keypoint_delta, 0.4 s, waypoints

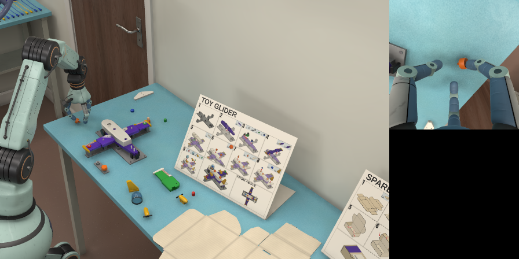R -472 1270 1897, 0 100 0, -54 0 84, 50, tips 0 -33 146, 28 16 146, -29 16 147. Base. Camera 1300, 0 57 82, 100 0 0

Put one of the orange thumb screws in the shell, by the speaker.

R497490500503501496499501504t500500500i500500500m500500500 B500500500
